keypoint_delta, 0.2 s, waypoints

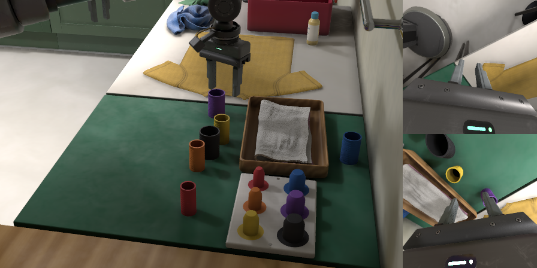R 49 602 1176, 0 100 0, -81 0 58, 57. L -285 534 1482, 0 100 0, 79 0 61, 27. Camera 716, 0 53 85, 100 1 0

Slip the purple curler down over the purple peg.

R495500519494500493507500508 L500500500
